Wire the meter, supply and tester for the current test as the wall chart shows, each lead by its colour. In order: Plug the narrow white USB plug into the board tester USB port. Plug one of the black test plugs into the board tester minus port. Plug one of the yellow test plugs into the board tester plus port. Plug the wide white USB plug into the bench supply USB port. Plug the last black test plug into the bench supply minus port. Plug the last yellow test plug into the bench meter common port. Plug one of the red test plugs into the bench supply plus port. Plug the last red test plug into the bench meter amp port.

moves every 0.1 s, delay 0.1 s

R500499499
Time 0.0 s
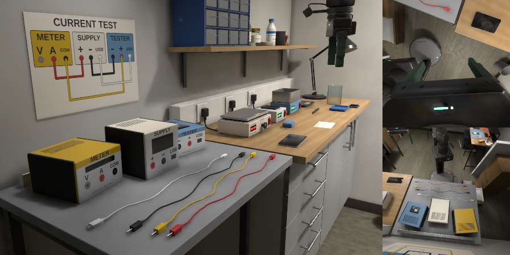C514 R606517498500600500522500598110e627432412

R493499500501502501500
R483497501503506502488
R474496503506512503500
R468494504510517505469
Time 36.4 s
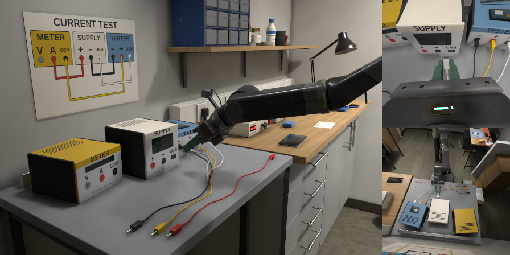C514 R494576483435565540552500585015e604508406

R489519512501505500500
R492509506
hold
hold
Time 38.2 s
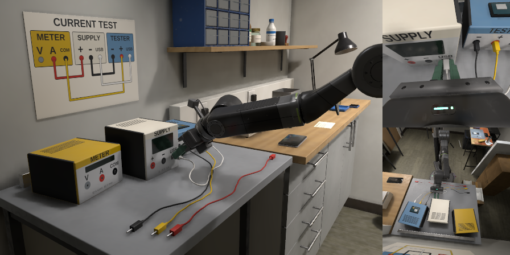C514 R486583491439566544558500581015e591514413

R499499501
R500499500501500501516
R501499500
hold
hold
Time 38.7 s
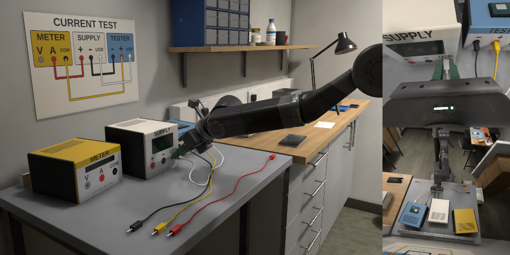C514 R486583491439565544558500581018e592514413

hold
R501499499
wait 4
R501499498
hold
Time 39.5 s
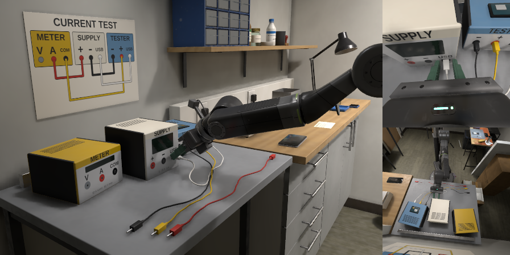C514 R486583491438565545558500581031e592514413

hold
hold
R502487494500498500500
R503475487500494500507
R502469475500489501500
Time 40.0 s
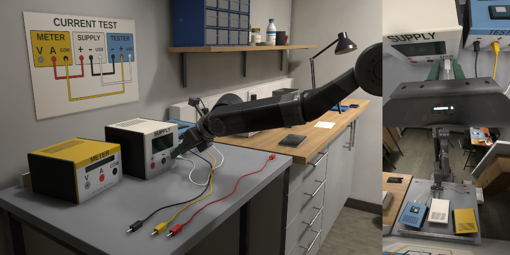C514 R487579489437565543556499583031e593513412

R498473465500484500500
R494479458500481500500
R492486454499481500500
R491490452499481499500
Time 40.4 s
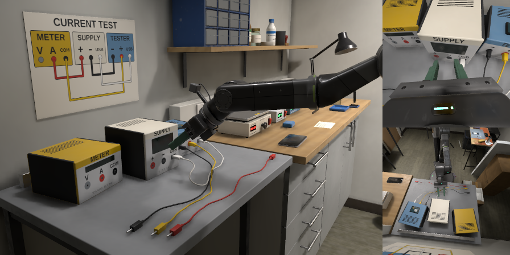C514 R485569474429565527536500593038e600509407

R491494452500481499500
R490497452500481500500
R490499452499481500500
R489501452499481500500
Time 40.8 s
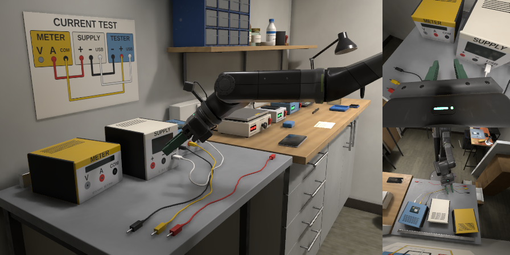C514 R481567454424565507509500600038e603508403

R489502453500481500500
R490505452500481499500
R491507453500481499500
R490510454500481500500
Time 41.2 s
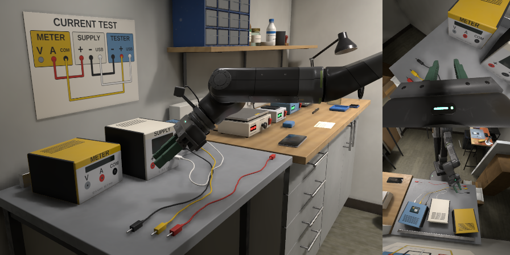C514 R476569433426566486481500598038e602508402

R491513455499481500500
R492518456499481500500
R493521460500482500500
R495521468500486500500
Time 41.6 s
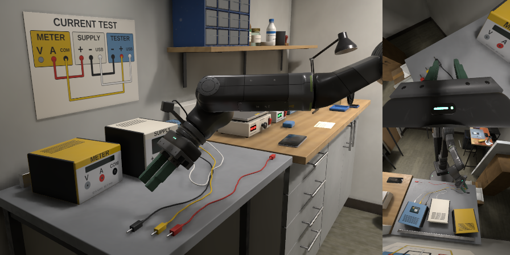C514 R472576414433566466454500589038e596510401

R497518478500491500500
R499510488
hold
hold
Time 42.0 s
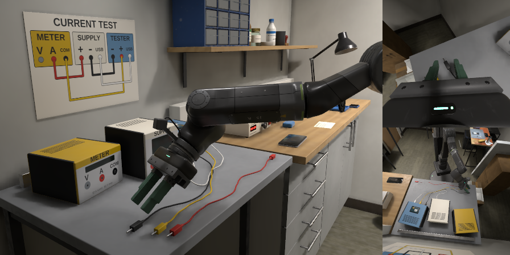C514 R470582406437566459445500583038e591512400

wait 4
R500499501
hold
hold
hold
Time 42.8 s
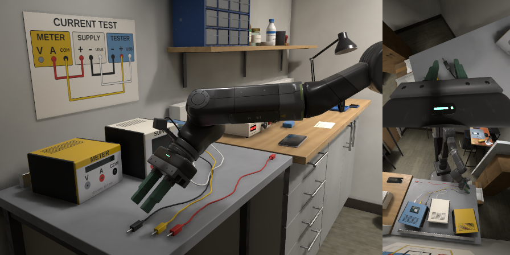C514 R470582407437566459445500583038e591512400

R496512497
R492523494500499500500
R493525494
R497517497
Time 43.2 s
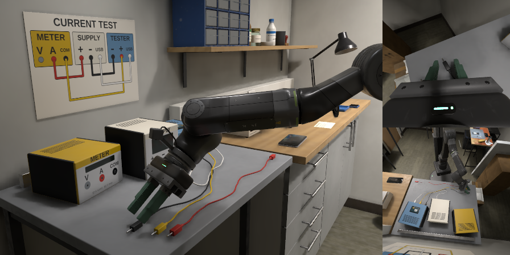C514 R468588405438566458444500583038e587514400

R500508499
hold
hold
R501499500500500500462
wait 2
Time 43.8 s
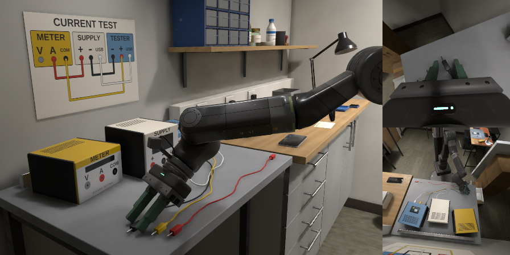C514 R467592405438566458444500583038e585515401

hold
hold
hold
hold
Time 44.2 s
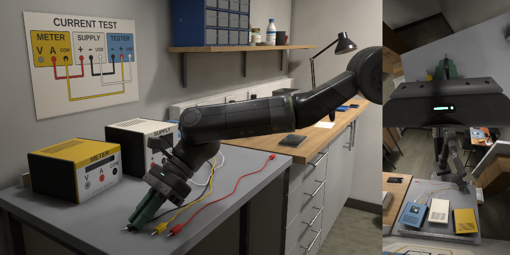C514 R467592405438566458444500583011e585515401

hold
R503491508500503500500
R506483517500507500500
R509480526500513500500
R511483531500517500500
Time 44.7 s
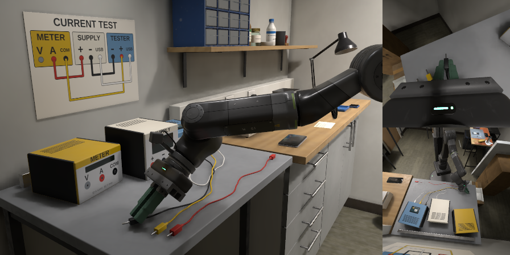C514 R468588408436566461448500586011e588514401

R513486534500519500500
R513490535500519500500
R514493535500519500500
R514495536501519500500
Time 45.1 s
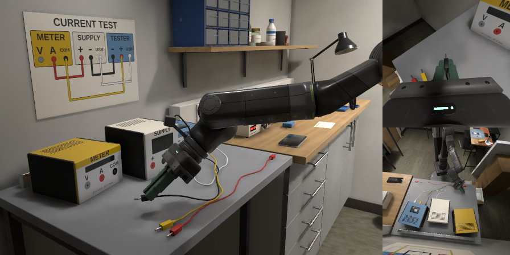C514 R473583422428566479472501596011e596510401

R514496536501519500500
R514498536500519500500
R515499536500519500500
R515500536501519500500
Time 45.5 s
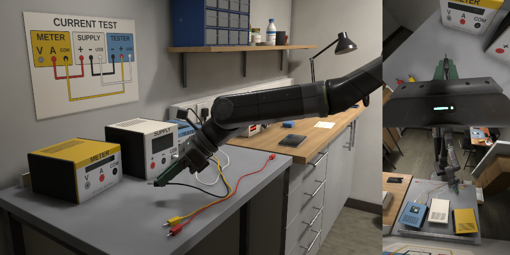C514 R479581438425566500500501600011e601508400

R514501536501519500500
R513501536501520500500
R512501537500520500500
R511501537500519500500
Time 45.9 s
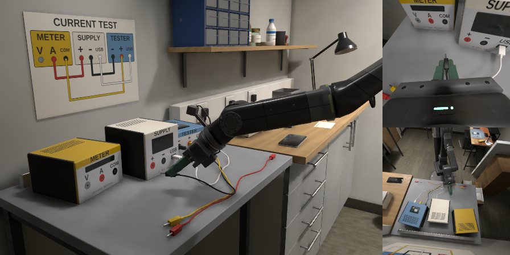C514 R485582454428566521528500596011e602508401

R508502538501519500500
R504502537501518500500
R497503532500513501500
R493503525500507501500
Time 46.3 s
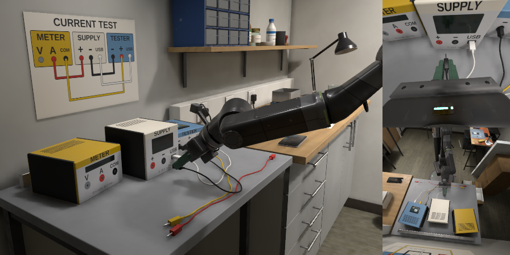C514 R488583470437566540553500585011e599509404

R494501514
hold
hold
hold
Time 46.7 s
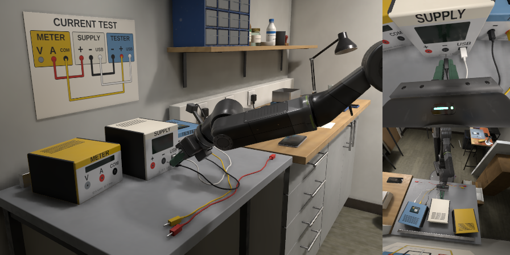C514 R485584477439566544558500581011e594512407

hold
hold
hold
R501499499
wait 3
R498499501
R496498502
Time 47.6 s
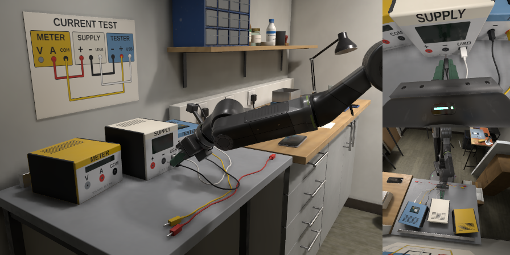C514 R485583477439566544558500581011e594511407

R495499503
R495499504
R495498505
R495498505
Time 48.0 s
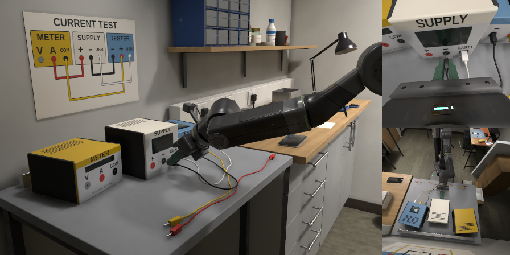C514 R482583478439566544558500581011e592513408

R494499504
R492499505
R491499506
R492499505
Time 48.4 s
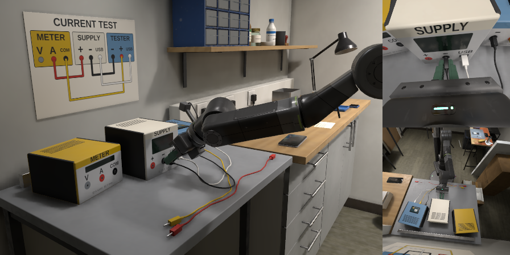C514 R480583480439566544559500581011e590514409

R492499505
hold
hold
R498499501
R500499499501500501516
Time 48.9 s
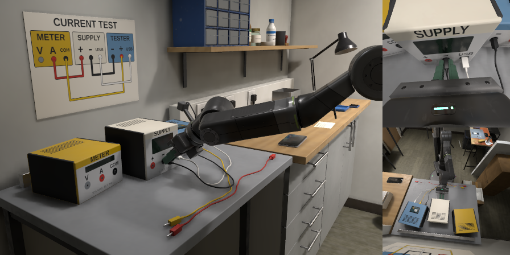C514 R479583481440567544559500581011e589515410

R501499499
hold
hold
hold
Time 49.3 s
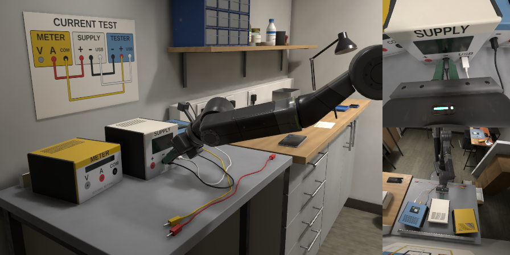C514 R479583481439566544559500581021e589514409

hold
R501499499
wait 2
R510496492500498500500
R520493483500495500504
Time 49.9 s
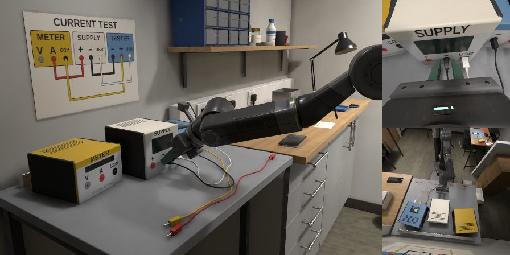C514 R479583481439566544559500581027e589514409

R527489475500490501500
R528490470500485500500
R527490466500483499500
R524491463499482499500
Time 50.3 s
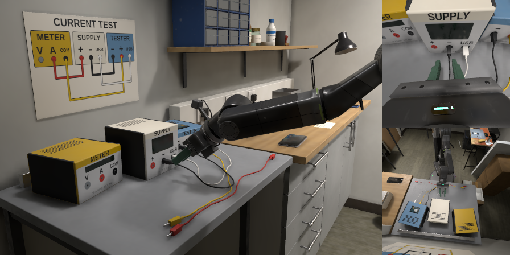C514 R489580471433566535547500588031e601508404

R519492460499482499500
R513493458500483500500
R506495456500483500500
R500497455499482499500
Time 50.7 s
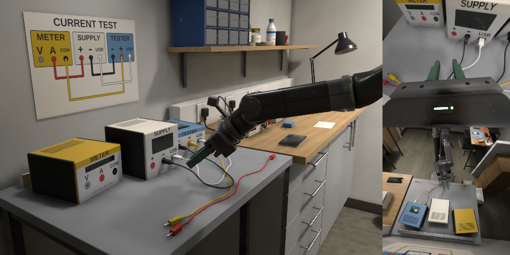C514 R498577455427566517523500597031e614504399

R495499455499482499500
R492500455500482499500
R490501456500482500500
R490504456499482500500
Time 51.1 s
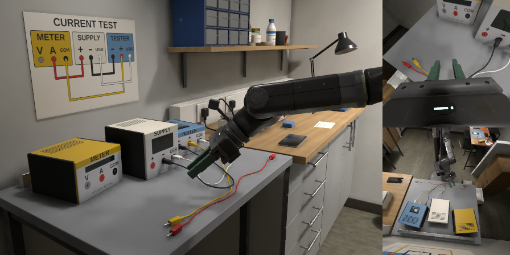C514 R496576436426567498497499600031e617503396

R491507457499482499500
R491509459500483499500
R493510466500487500500
R495510475500492500500
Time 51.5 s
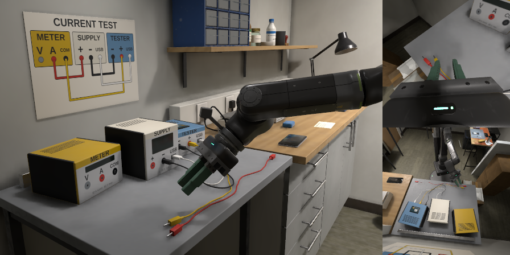C514 R492579418429567479472500596031e614504396

R498506487
hold
R501499500
hold
